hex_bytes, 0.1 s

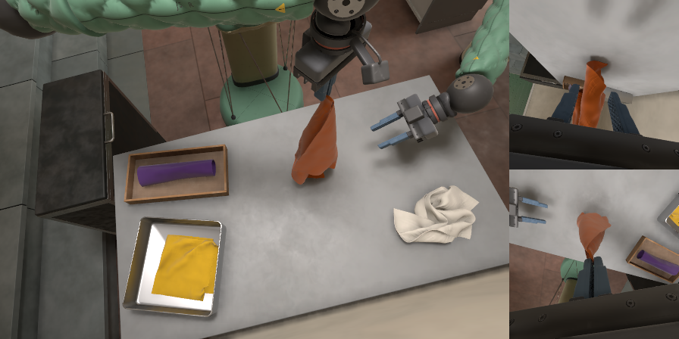R 79 427 306, 0 100 0, -73 0 -68, 3. L 269 706 349, -80 58 -18, 22 0 -98, 45. Base. Camera 830, -9 93 35, 99 10 0

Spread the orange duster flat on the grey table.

7FD7FC7BB7FF7FB872F2A7E47ED80C7E97DE7EB976800800800
